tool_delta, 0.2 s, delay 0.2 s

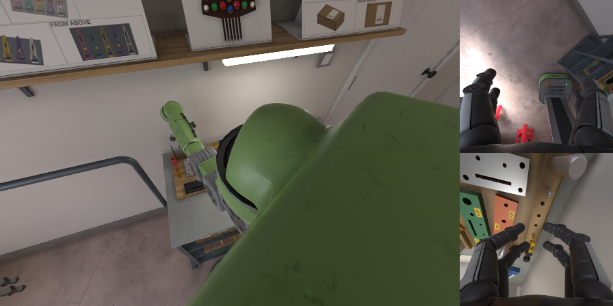R -186 692 634, 25 95 16, -56 1 83, 29, tips 18 -26 147, 18 19 147, -18 19 147, -18 -20 147. L -628 593 -56, 0 100 0, 48 0 88, 126, tips 18 74 147, 18 -74 147, -18 -74 147, -18 74 147. Base. Head -61 51. Camera 1617, 0 78 63, 100 0 0

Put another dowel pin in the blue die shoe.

R542523498496501488484t500509500i500497500m500496500r500504500 L500500500 B500500500
